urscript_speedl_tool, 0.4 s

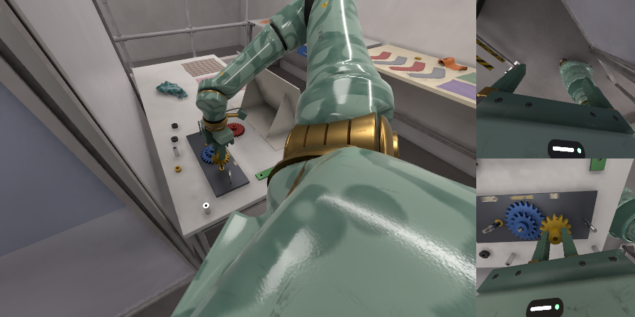R -63 434 412, 1 100 0, 62 -1 -78, 23. L -489 284 -259, 0 100 1, 47 -1 88, 110. Base. Head -62 48. Camera 1383, 0 74 67, 100 0 0

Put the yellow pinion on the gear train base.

speedl(in_tool([0.001, 0.001, 0.008, 0.00, 0.00, 0.00]), a=5) # right
rq_move(231) # right
speedl(in_tool([0.000, 0.000, 0.000, 0.00, 0.00, 0.00]), a=5) # left
rq_move(0) # left
set_base([0.000, 0.000, 0.000])
set_head([0.00, 0.00])
